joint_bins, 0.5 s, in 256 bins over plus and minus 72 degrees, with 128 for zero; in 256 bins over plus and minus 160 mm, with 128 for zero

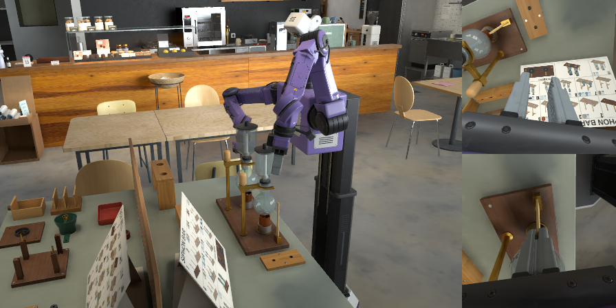R joints 76 54 83 139 45 91 149, 306 -105 179, 0 14 -99, -100 0 0, 3. L joints 170 -11 -42 125 46 -64 -68, 363 419 388, 13 -7 -99, 48 88 0, 28. Torso joints 821. Base. Camera 840 1566 917, -25 -90 -36, -96 28 -2

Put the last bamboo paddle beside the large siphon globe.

128 128 128 128 128 128 128 69 128 128 128 128 128 128 128 77 128 128 128 128
